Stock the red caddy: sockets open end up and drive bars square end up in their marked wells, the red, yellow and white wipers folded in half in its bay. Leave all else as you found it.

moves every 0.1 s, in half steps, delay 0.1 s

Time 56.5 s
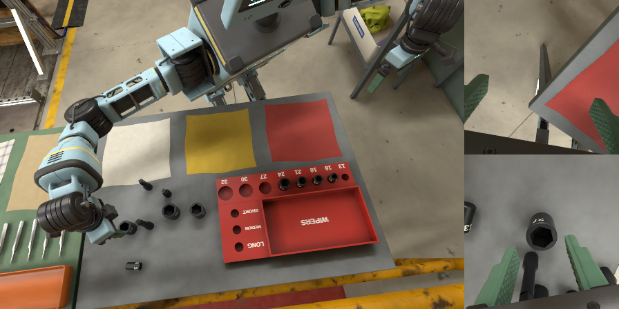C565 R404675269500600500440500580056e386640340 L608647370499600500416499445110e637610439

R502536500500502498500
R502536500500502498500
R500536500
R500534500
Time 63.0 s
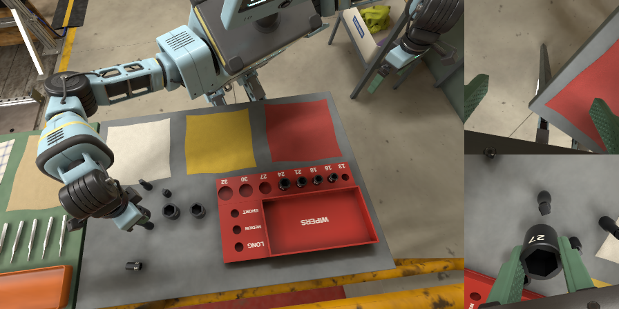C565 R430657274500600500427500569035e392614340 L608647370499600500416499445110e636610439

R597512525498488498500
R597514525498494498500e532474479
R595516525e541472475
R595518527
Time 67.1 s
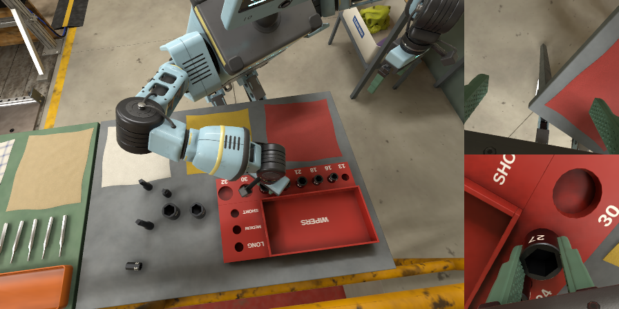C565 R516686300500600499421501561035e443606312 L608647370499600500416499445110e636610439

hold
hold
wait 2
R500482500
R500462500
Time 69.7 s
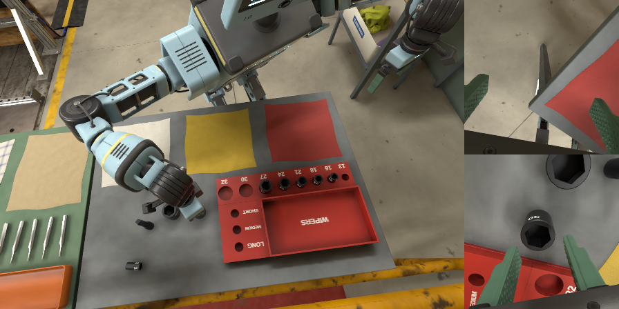C565 R461674282500600500439500580047e399623329 L608647370499600500416499445110e637610439

R500514498500502500512
R501528494500504500500
R501534494500504500500
R501534496500504500500
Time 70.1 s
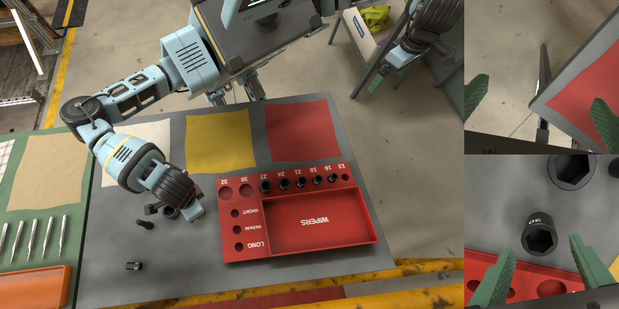C565 R461678281500600500441500581059e399624328 L608647370499600500416499445110e636609439

R500534498
R500534500e501514496
R500532500e501514496
R500526500500500500500
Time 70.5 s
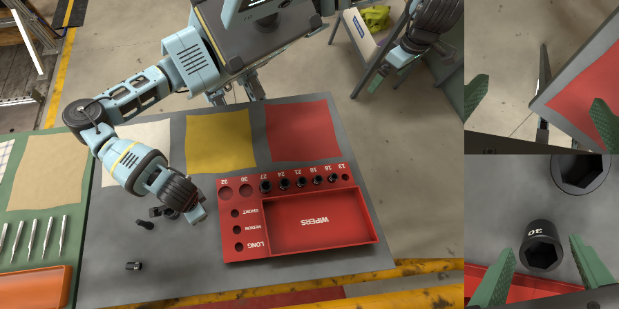C565 R461686281500600500442500581059e399626327 L608647370499600500416499445110e636610439

R500514500
R500504500
hold
hold
R500500500500500500497
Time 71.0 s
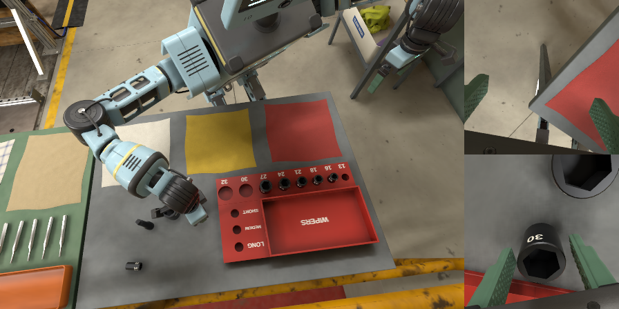C565 R461688281500600500442500581059e399627327 L608647370499600500416499445110e636610439

R500500500500500500497
R500500500500500500497
hold
R500500500500500500497
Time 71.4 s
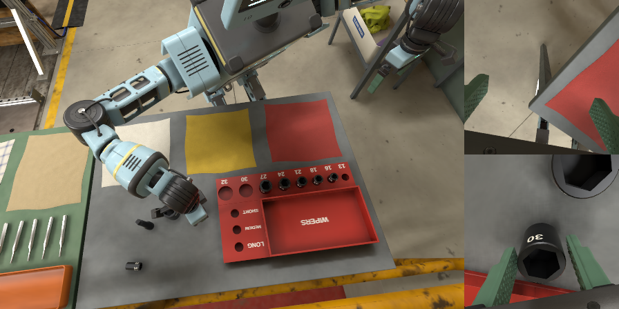C565 R461688281500600500442500581053e399627327 L608647370499600500416499445110e636610439

hold
R500500500500500500497
hold
R500500500500500500497
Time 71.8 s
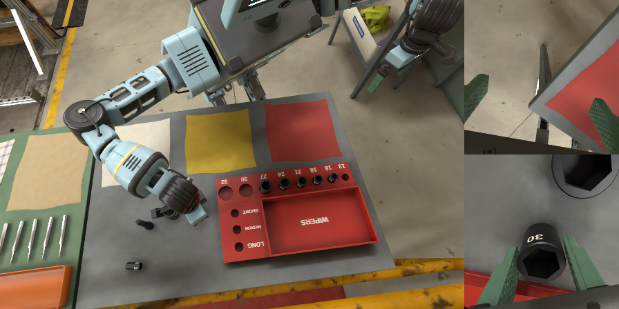C565 R461688281500600500442500581047e399627327 L608647370499600500416499445110e636610439

hold
R500500500500500500497
hold
R500500500500500500497
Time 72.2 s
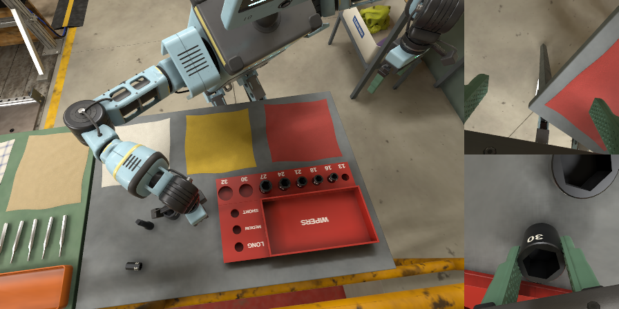C565 R461688281500600500442500581041e399627327 L608647370499600500416499445110e636610439

hold
R500500500500500500497
hold
R500500500500500500497
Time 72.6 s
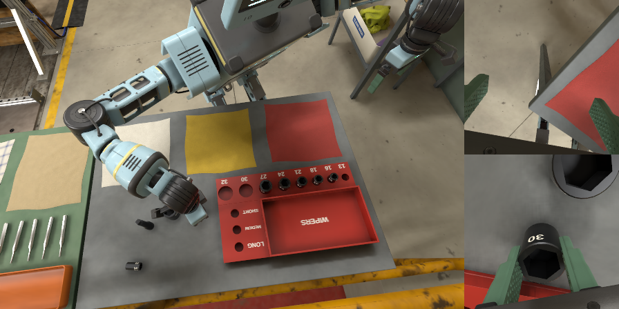C565 R461688281500600500442500581039e399627327 L608647370499600500416499445110e636610439

R500500500500500500497
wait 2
R500482500500500500497
R500462500500500500497
R506442501500500500497
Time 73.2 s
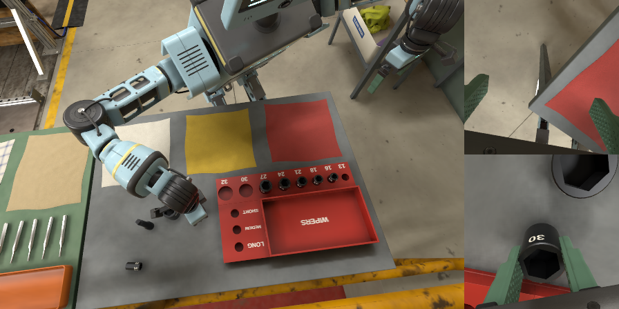C565 R461685281500600500442500581038e399626327 L608647370499600500416499445110e636610439

R513434504500500500497
R530448512500494500497
R549468521500488500500
R570486529500484500497
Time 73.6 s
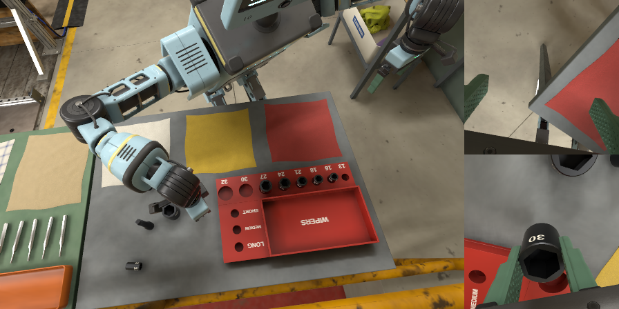C565 R466675283500600500439500579038e401621327 L608647370499600500416499445110e636610439

R583496535500482500500e549464474
R591500539500482500500
R591502537500482500500
R583502535500482498500
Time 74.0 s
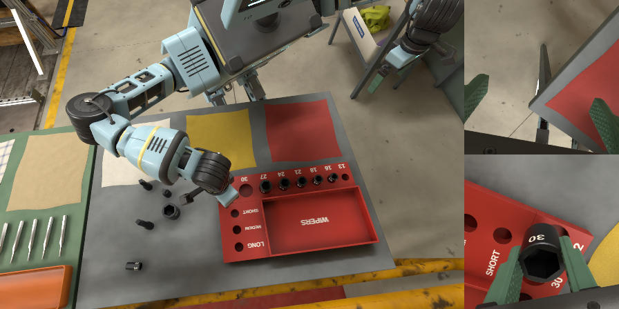C565 R484674291499600500429499570038e412613322 L608647370499600500416499445110e636609439

R572502529500484498500
R553504522500488500500
R536508515498492500500
R519518507
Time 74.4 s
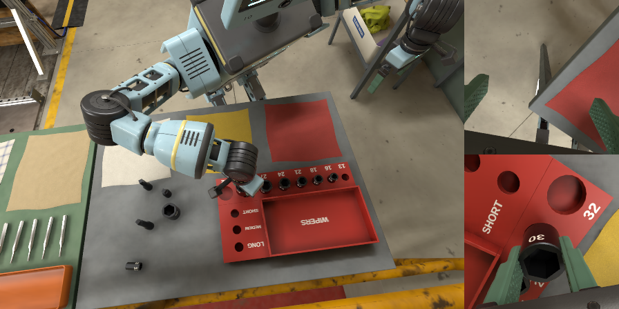C565 R499676297499600500421499562038e426606317 L608647370499600500416499445110e636609439

R508522503
R500514500
R500502500
hold
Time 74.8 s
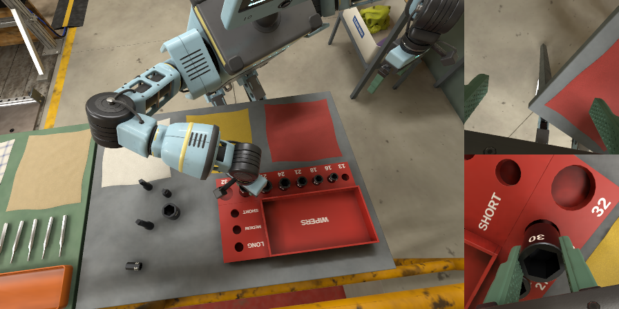C565 R500680297500600500421500562038e427607316 L608647370499600500416499445110e636609439

hold
R500500500
R500504500
R500506500
R500508500
R500508500
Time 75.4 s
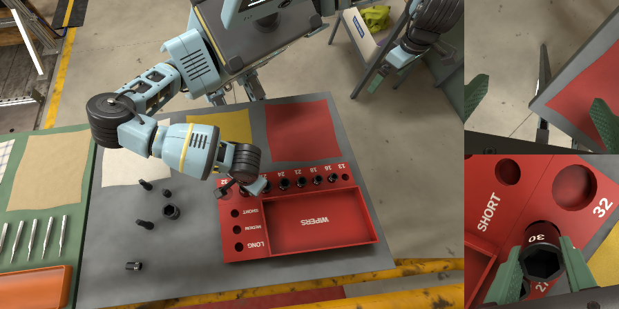C565 R500681297500600500421500561038e427607316 L608647370499600500416499445110e636609439

R500508500
R500510500
R500512500
R500510500
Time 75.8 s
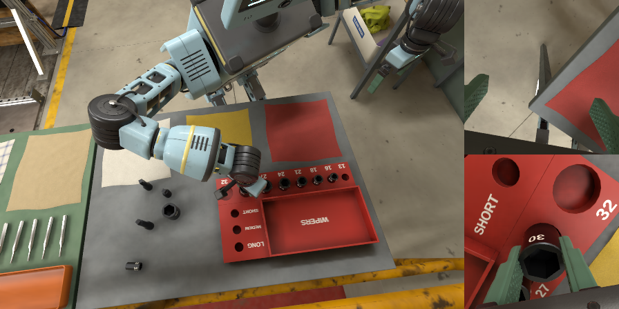C565 R500684297500600500421500561038e428608316 L608647370499600500416499445110e636609439

R500508500
hold
hold
hold
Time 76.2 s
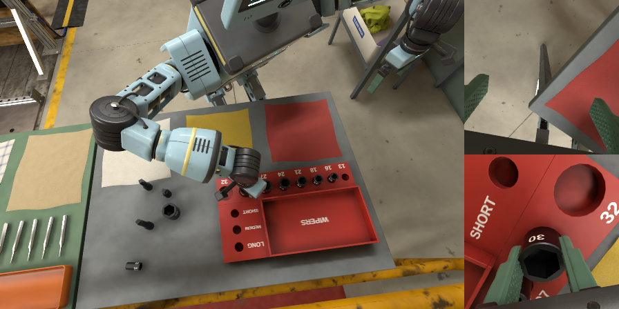C565 R500686297500600500421500561038e428608315 L608647370499600500416499445110e636609439

R500500502500500500513
hold
hold
hold
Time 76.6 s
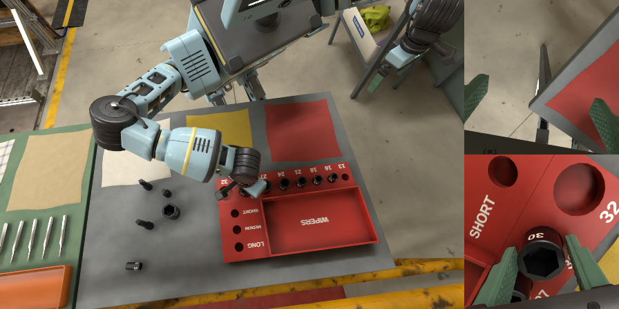C565 R500686297500600500421500561051e428608315 L608647370499600500416499445110e636609439

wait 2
R500484500e494504501
R500466498e491498504
R498452498e492488509
R496446499e490482512
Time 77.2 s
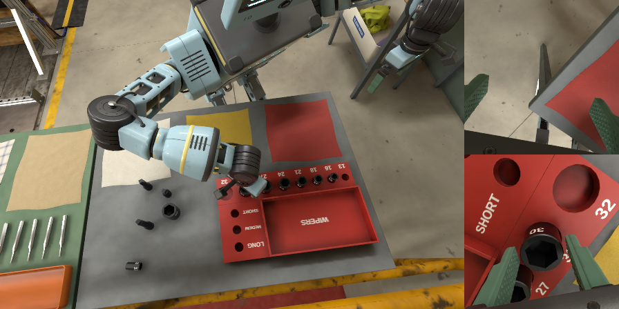C565 R500681297500600500421500562051e427608316 L608647370499600500416499445110e637610439

R484450497
R471458491
R454476486502506500500
R436492482502510500500
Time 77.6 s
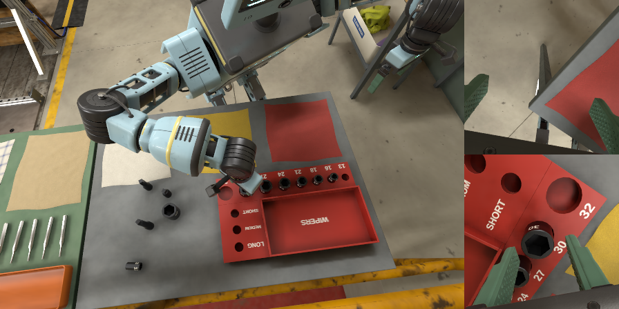C565 R495671296500600500422500562051e423606319 L608647370499600500416499445110e636610439

R420500480500512500500
R412504478500512500500
R411504476500510500500
R409504476500510500500
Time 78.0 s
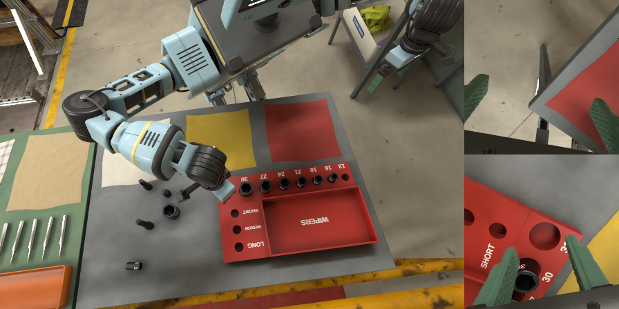C565 R475671290500600500428500570051e406615325 L608647370499600500416499445110e636610439

R409504476500510500500
R409504476500512502500
R411504476500512502500
R415504477500510502500
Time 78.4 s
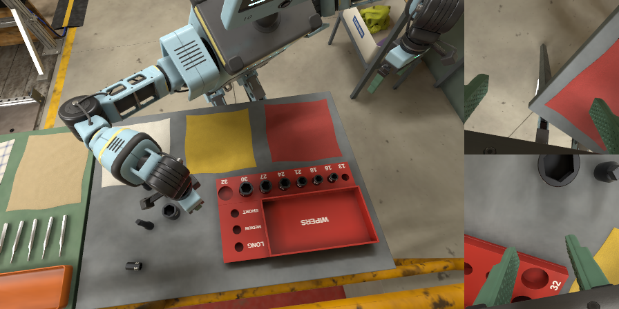C565 R455671285501600500435500576051e394629332 L608647370499600500416499445110e637610439

R424504480500510502500
R438504483500510500500
R455504488
R471506491500502502500
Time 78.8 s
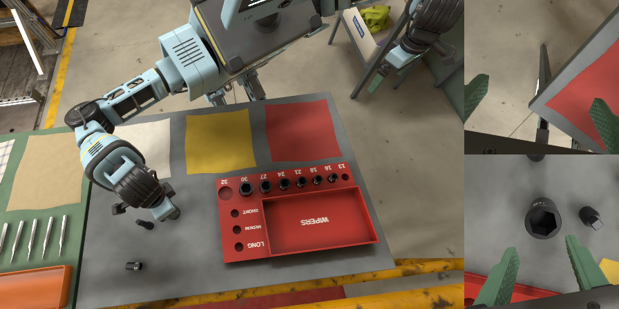C565 R442672281501600500440500580051e390637335 L608647370499600500416499445110e637610439

R487506496
R496502499
hold
hold
R498514498500500500506
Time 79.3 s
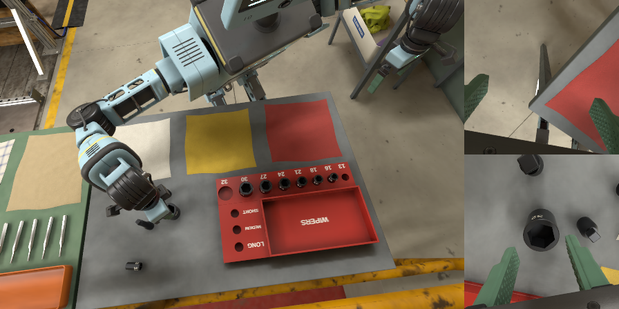C565 R439673281500600500440500580051e389640336 L608647370499600500416499445110e636610439

R498530498
R500538500
R500538500
R500538500
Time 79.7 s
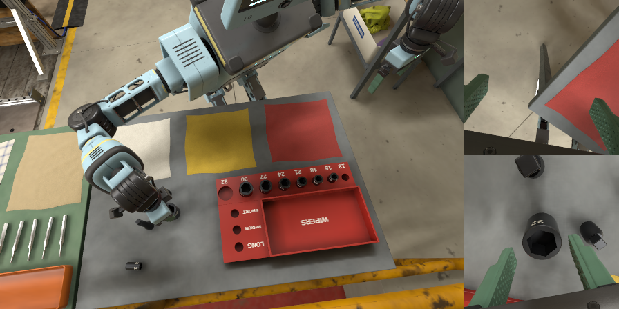C565 R439678280500600500440500580057e389642336 L608647370499600500416499445110e636610439

R500538500
R500534500
R500528500
R500516500
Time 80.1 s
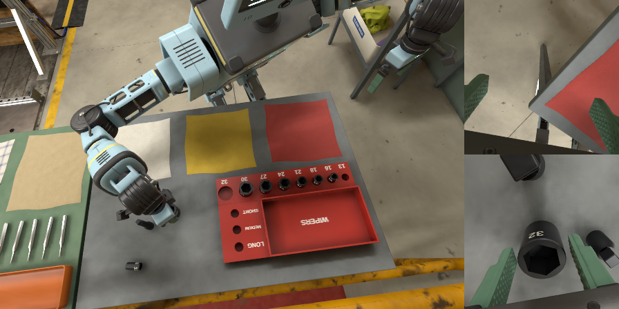C565 R439686280500600500440500580057e388645337 L608647370499600500416499445110e636610439

hold
hold
hold
R500500500500500502494
hold
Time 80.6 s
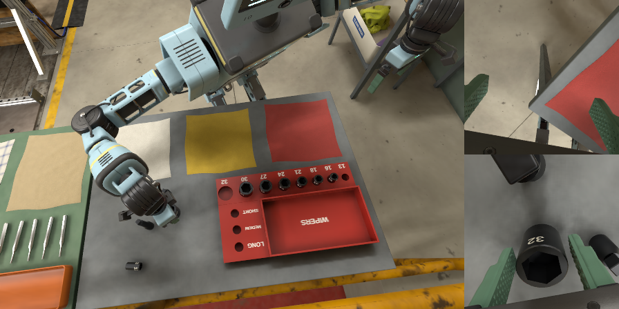C565 R439688280500600500440500580057e388646338 L608647370499600500416499445110e636610439

R500500500500500500494
R500500500500500500494
R500500500500500500494
hold
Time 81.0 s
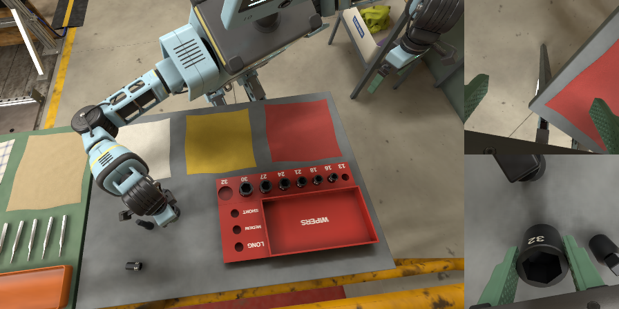C565 R439688280500600500440500580046e388646338 L608647370499600500416499445110e636610439

R500500500500502500494
hold
hold
hold
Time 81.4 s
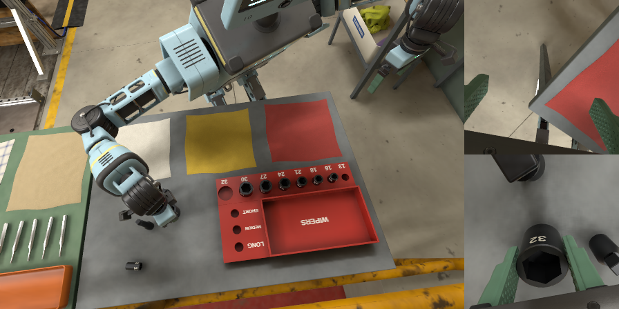C565 R439688280500600500440500580046e388646338 L608647370499600500416499445110e636610439

R500500500500500500510
R500500500500500500507
hold
hold
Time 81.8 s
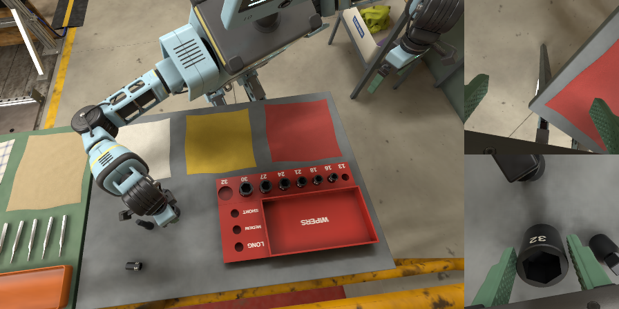C565 R439688280500600500440500580053e388646338 L608647370499600500416499445110e636610439

R500498500500502500500
R502494502500508498500
R504494503500510498500
hold
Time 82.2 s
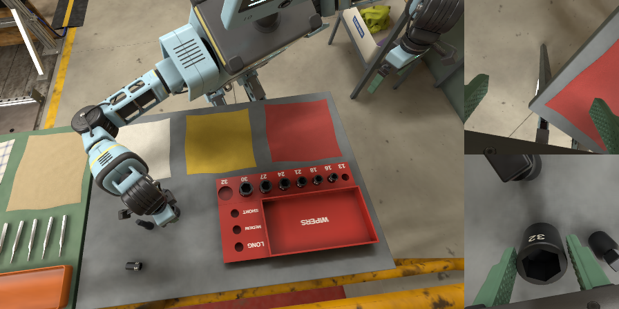C565 R439688281500600500443500582053e388646338 L608647370499600500416499445110e636610439

hold
hold
R500500500500500500495
hold
R500500500500500500495
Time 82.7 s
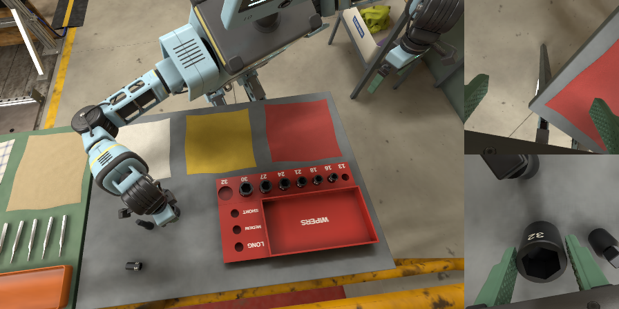C565 R439688281500600500444500583048e388646338 L608647370499600500416499445110e636610439

R500500500500500500495
R500500500500500500495
R500500500500500500495
R500500500500500500495
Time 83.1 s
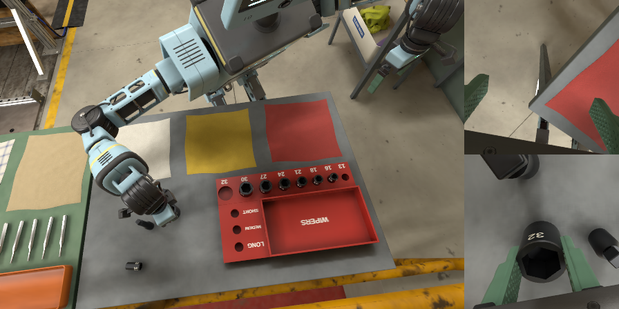C565 R439687281500600500444500583041e388646338 L608647370499600500416499445110e636610439

hold
R500500500500500500495
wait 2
R500484500
R500466500
R502446498
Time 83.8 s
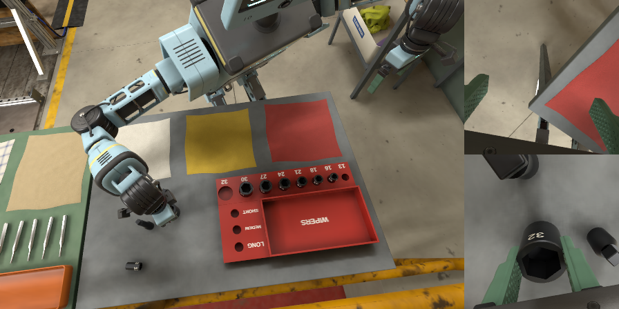C565 R439686281500600500444500583041e388645338 L608647370499600500416499445110e636610439

R508438501
R523448508500496500500
R540462513500492500500
R559480521500488500500
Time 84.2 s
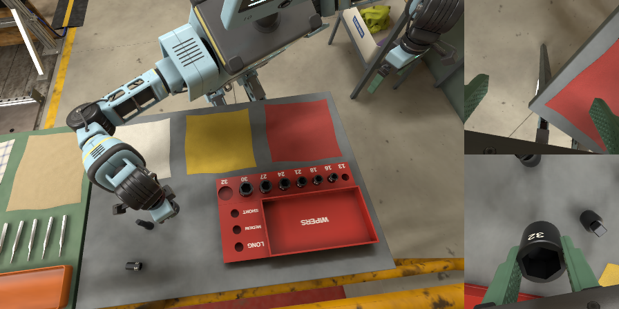C565 R443675282500600500443500582041e390640336 L608647370499600500416499445110e636610439

R573494525500482500500e522456478
R581500527500482500500e529454475
R585500527500482500500e535444474
R586498530498482500500
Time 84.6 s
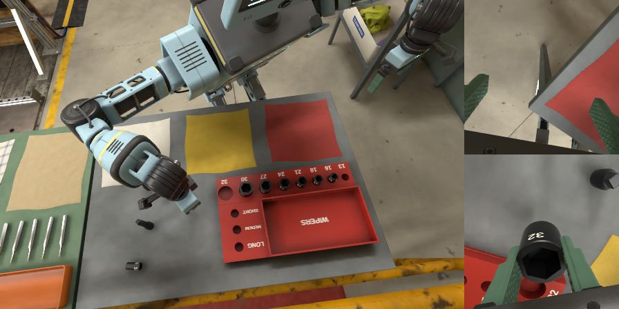C565 R459674287500600500433500574041e394629331 L608647370499600500416499445110e636609439

R584500529498482500500
R575500526500484500500
R563500521500486498500
R546502514500490498500
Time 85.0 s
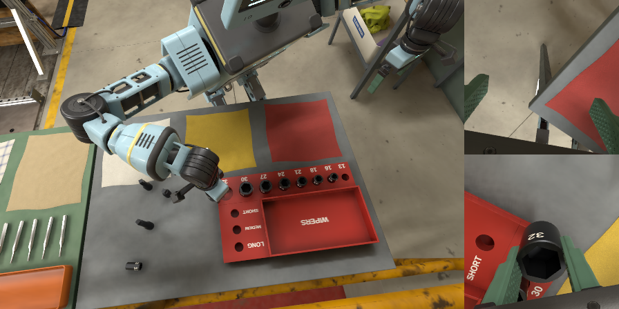C565 R477675293499600500424500564041e405617325 L608647370499600500416499445110e636609439

R531506510500494500500
R517514505
R508520503
R502514500
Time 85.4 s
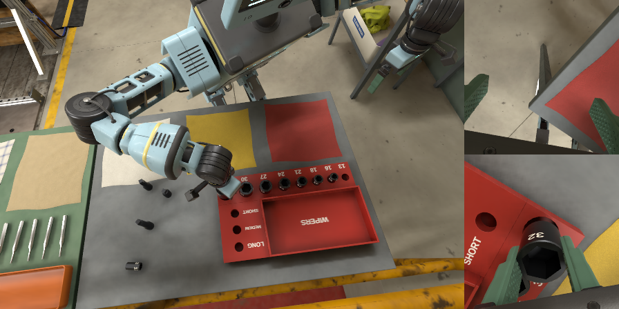C565 R483678295500600500421500561041e411613322 L608647370499600500416499445110e636609439

hold
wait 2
R502500500
R502504500
R502506500
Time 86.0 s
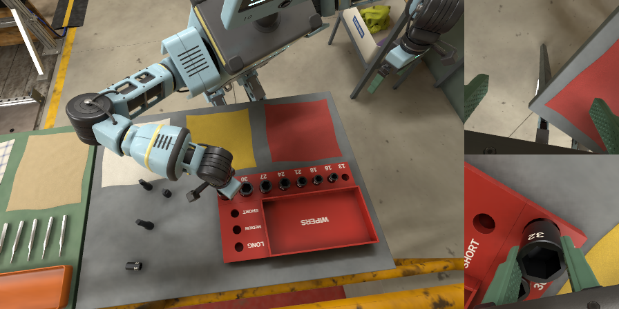C565 R483679295500600500421500561041e411613322 L608647370499600500416499445110e636609439

R500506500
R500508502
R500508502
R500510500
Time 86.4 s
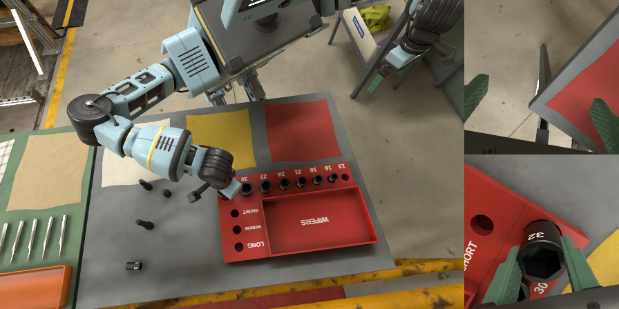C565 R483682295500600500421500561041e411614321 L608647370499600500416499445110e636609439

R500510500
R500510500
R500508500
hold
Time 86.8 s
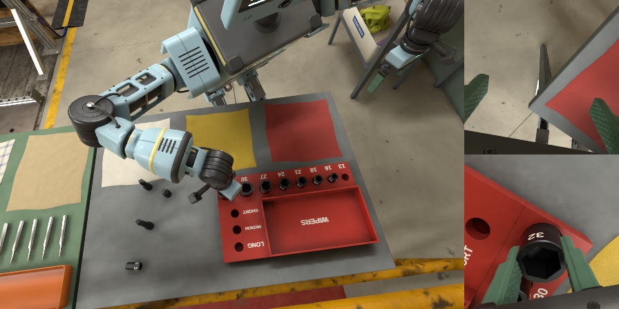C565 R483685295500600500421500561041e412615321 L608647370499600500416499445110e636609439

hold
hold
R500500500500500500511
hold
hold
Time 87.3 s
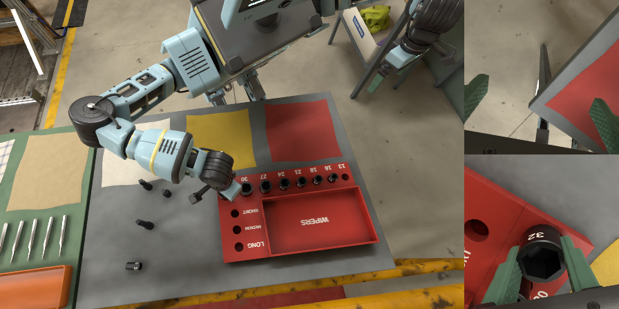C565 R483685295500600500421500561045e412615321 L608647370499600500416499445110e636609439

hold
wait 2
R500482502
R500462502
R500448500
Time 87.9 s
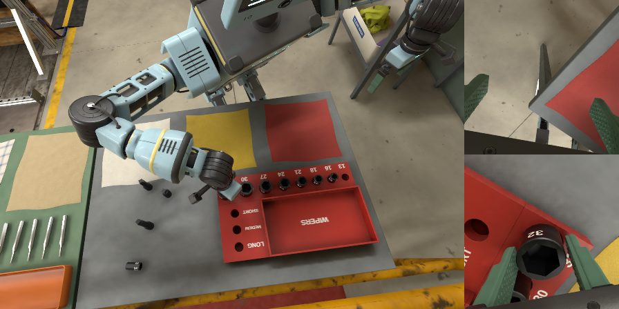C565 R483684295500600500421500561052e411614321 L608647370499600500416499445110e636609439

R498442498
R489442496
R477448492500498500500e479504513
R457464480
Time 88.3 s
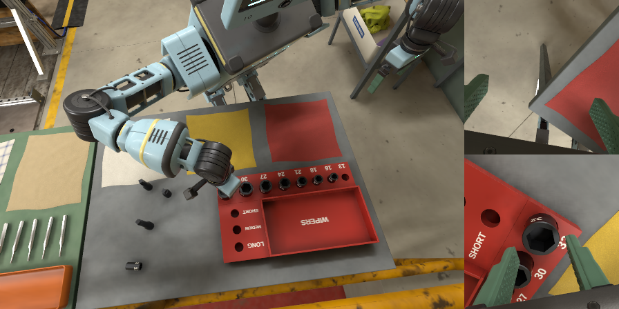C565 R482672295500600500421500561052e410611323 L608647370499600500416499445110e636609439

R436480470500498500500
R419488465500498500500
R409490461500496500500
R408490459
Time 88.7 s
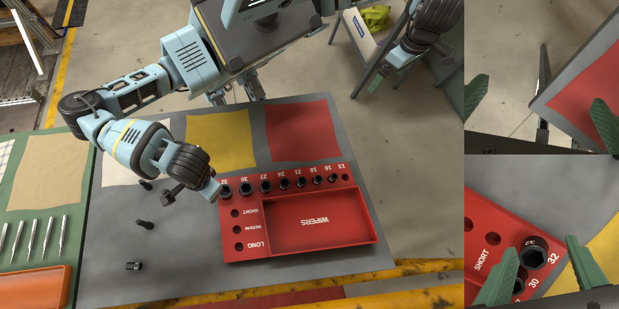C565 R469665289500600500420500560052e402618328 L608647370499600500416499445110e637610439

R407492461500498500500
R405494461
R405494463500498502500
R407496465
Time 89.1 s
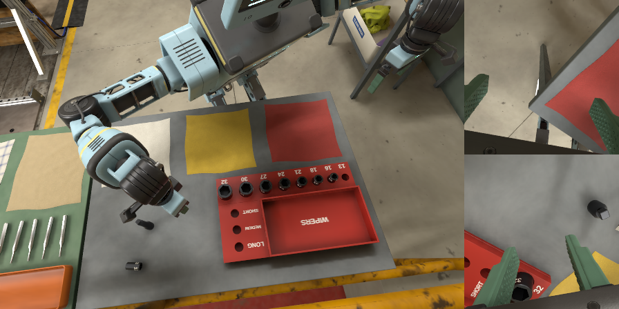C565 R448663280501600500419501559052e394628332 L608647370499600500416499445110e637610439

R409498465
R418500469
R432500474
R451504481498500502500
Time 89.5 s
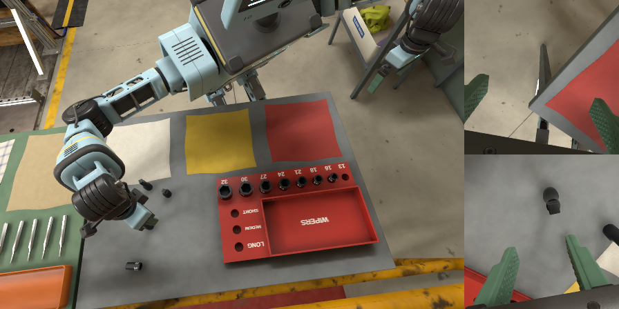C565 R428663273501600501419500558052e390635335 L608647370499600500416499445110e637610439

R468506488
R485504493
R496500497
R500500500
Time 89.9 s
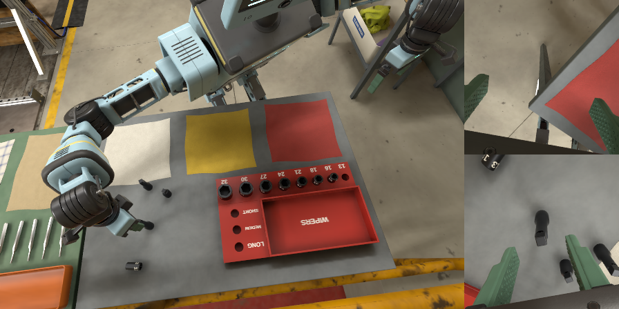C565 R421663270501600500419501558052e390637335 L608647370499600500416499445110e637610439

hold
R500502500500500500481
R500514500
R500528500
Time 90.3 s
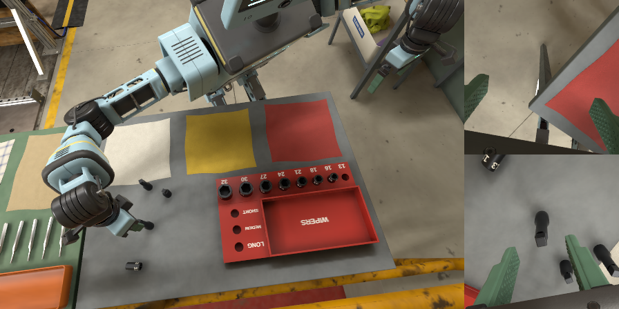C565 R421664270500600500419500558044e390637336 L608647370499600500416499445110e636609439

R500534500
R502536500
R502534500
R500534500
